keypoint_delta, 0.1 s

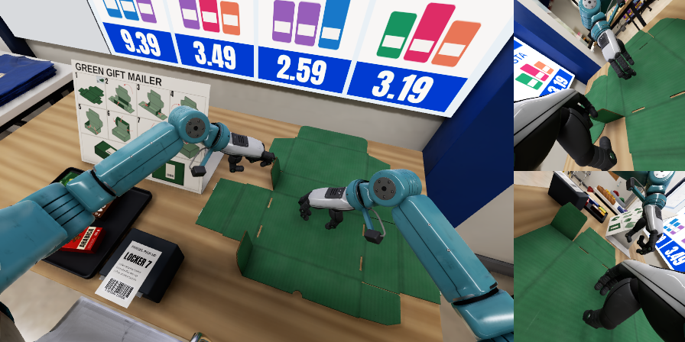R 154 563 310, 0 100 0, -86 0 51, 42, tips 15 19 124, 21 75 125, 4 75 125. L -11 506 433, 11 98 18, -98 14 -14, 26, tips 16 -18 106, 17 -75 108, 6 -44 74. Base. Head 19 50. Camera 595, 0 77 64, 100 0 0

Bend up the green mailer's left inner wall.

R479503486496500502504500498t500500500i500500500m500500500 L459511490500502486500503484t500500500i500500499m500499500 B500500500 E501500
